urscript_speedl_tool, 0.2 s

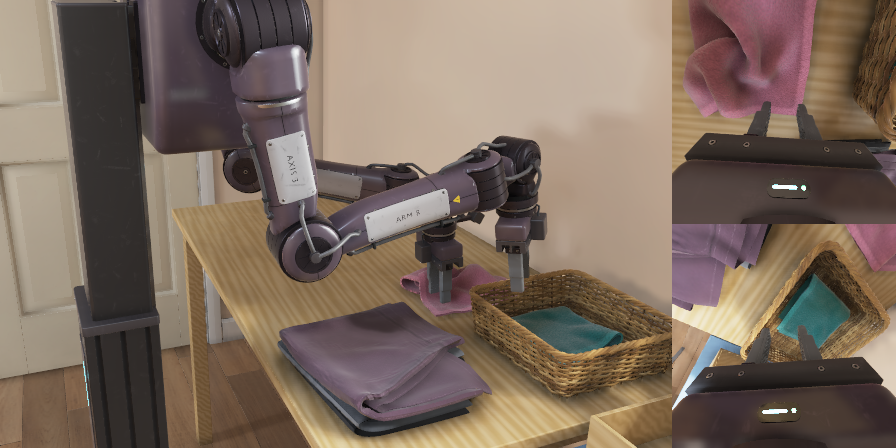R 310 461 1070, 16 98 7, 40 -13 91, 39. L 212 583 1277, 7 100 4, 34 1 -94, 37. Base. Camera 623, 0 33 95, 100 -1 0

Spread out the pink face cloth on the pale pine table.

speedl(in_tool([0.000, 0.000, 0.000, 0.00, 0.00, 0.00]), a=5) # right
rq_move(165) # right
speedl(in_tool([-0.006, 0.003, 0.037, 0.00, 0.00, 0.00]), a=5) # left
rq_move(169) # left
set_base([0.000, 0.000, 0.00])
